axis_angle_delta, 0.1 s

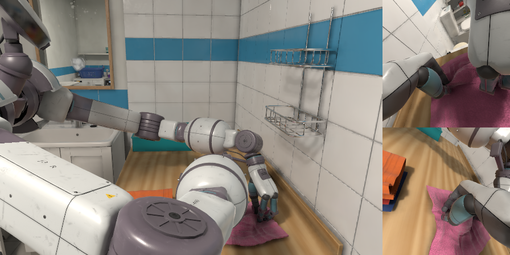R 678 -23 23, 1 0 -100, 54 84 1, 1, tips 21 44 154, 30 67 154, 6 63 154. L 818 -46 23, 0 -1 -100, -19 98 -1, 0, tips 20 -42 154, 27 -63 155, 5 -62 154. Base. Camera 407 -763 543, 22 94 -26, 97 -23 1

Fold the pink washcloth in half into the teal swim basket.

right position: 0.0 0.0 0.9; rotation: -0.25 0.88 0.41 0.2; gripper: 0.0; thumb: 0.2 2.6 -1.0; index: -0.1 -1.7 -0.7; middle: 0.1 -0.8 -0.4
left position: 0.0 0.0 0.9; rotation: -0.71 0.67 -0.20 0.2; gripper: 0.0; thumb: 0.4 -2.8 -1.0; index: 0.2 1.9 -0.8; middle: 0.1 0.8 -0.4
base: 0.0 0.0 0.0
